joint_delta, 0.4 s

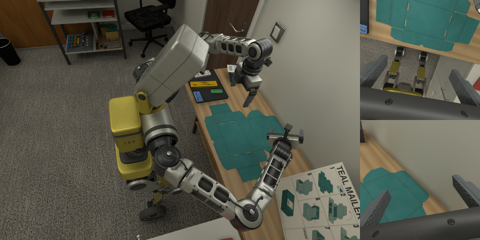R joints 84 52 -87 90 87 -19 -30, 638 -163 185, 73 58 -35, 68 -57 47, 110. L joints 117 3 -73 68 110 -115 74, 403 -27 348, 0 0 -100, 0 -100 0, 110. Torso joints 366. Base. Camera -23 -491 919, 21 55 -81, 96 -27 7

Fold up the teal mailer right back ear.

R550435473425536238719500 L502498501494501497497500 T497 B500500500
